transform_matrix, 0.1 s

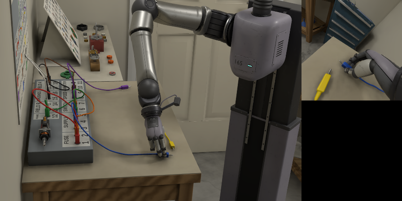R 505 -44 893, -11 22 -97, 79 60 5, 8, tips 13 30 104, 19 51 105, 6 50 105, -9 34 53. Base. Camera 1588 753 1700, -71 -56 -42, -64 77 5
matrix: -0.597 0.795 -0.108 0.505 0.765 0.605 0.222 -0.044 0.241 0.050 -0.969 0.893; gripper: 0.008; thumb: 0.013 0.030 0.104; index: 0.019 0.051 0.105; middle: 0.006 0.050 0.105; ring: -0.009 0.034 0.053
base: 0.000 0.000 0.000

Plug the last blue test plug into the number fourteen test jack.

matrix: -0.597 0.795 -0.110 0.504 0.765 0.605 0.222 -0.043 0.242 0.048 -0.969 0.894; gripper: 0.000; thumb: 0.016 0.053 0.095; index: 0.018 0.040 0.101; middle: 0.005 0.039 0.100; ring: -0.009 0.034 0.051
